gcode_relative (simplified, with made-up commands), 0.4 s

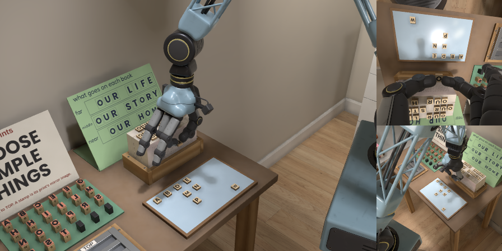R 609 -18 925, 4 11 -99, 28 95 11, 9, tips 0 -18 158, 30 105 171, 0 15 160, -30 107 171. Camera 131 787 1608, 40 -73 -56, -88 -47 -2

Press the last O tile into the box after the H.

G91 G1 X36.8 Y-74.0 Z19.0 A0.9 B-0.1 C0.1 S0.0
M100 (ring) 0.0 0.6 -1.1
